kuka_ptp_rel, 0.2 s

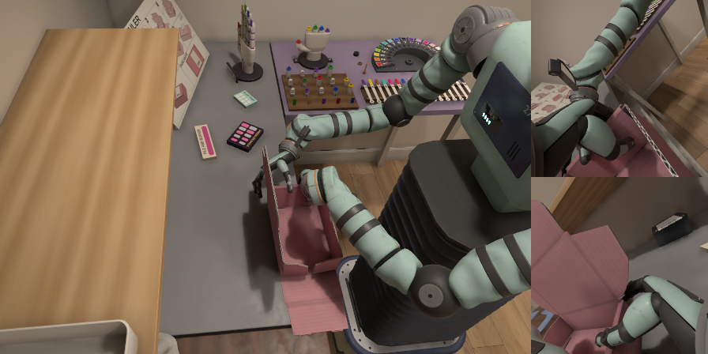R joints 14 15 -7 84 98 -54 30, 495 -100 64, -2 97 -22, 99 -2 -16, 65, tips 13 3 105, 18 81 105, 4 81 105. L joints 47 12 -53 82 76 -69 -12, 413 -103 35, 5 -4 -100, -3 100 -4, 16, tips 16 -27 103, 18 -55 105, 3 -56 105. Torso joints 280. Base. Camera 625 476 837, -11 -62 -77, -99 11 5

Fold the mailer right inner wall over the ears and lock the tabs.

R: GRIP(73.0)
R: SET_thumb({thumb_x -0.5, thumb_y -2.7, thumb_z -0.9})
L: GRIP(1.0)
L: SET_thumb({thumb_x -0.7, thumb_y 1.1, thumb_z -0.6})
L: SET_index({index_x 0.6, index_y -1.1, index_z 0.1})
